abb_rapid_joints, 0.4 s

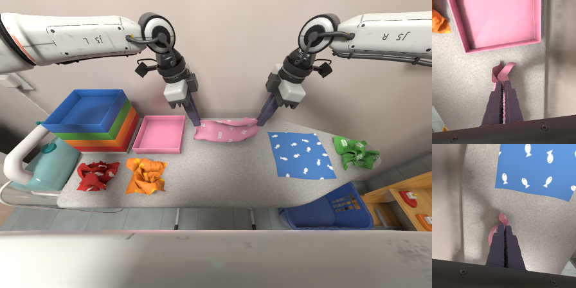R joints 109 39 -113 94 -68 70 -42, 493 -154 982, 0 21 -98, -100 -1 0, 2. L joints 101 28 -102 90 -74 74 -32, 494 67 982, 0 -21 -98, 100 -1 0, 5. Torso joints 387. Base. Head 0 55. Camera 142 0 1346, 57 0 -82, 0 -100 0
T_ROB_R: MoveAbsJ [109.1,39.5,-112.6,94.3,-68.0,69.9,-42.0], vmax, fine, tool0;
T_ROB_R: g_MoveTo 2.5;
T_ROB_L: MoveAbsJ [101.3,28.1,-101.6,89.6,-73.6,73.6,-31.5], vmax, fine, tool0;
T_ROB_L: g_MoveTo 4.7;
Set_torso [387.5];
Set_base [0.0,0.0,0.0];
Set_head [0.0,54.9];

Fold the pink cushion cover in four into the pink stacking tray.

T_ROB_R: MoveAbsJ [109.7,42.2,-116.4,102.7,-70.9,64.7,-37.5], vmax, fine, tool0;
T_ROB_R: g_MoveTo 0.0;
T_ROB_L: MoveAbsJ [101.0,30.6,-104.9,98.1,-76.2,68.7,-26.3], vmax, fine, tool0;
T_ROB_L: g_MoveTo 5.9;
Set_torso [385.7];
Set_base [-0.1,0.1,0.0];
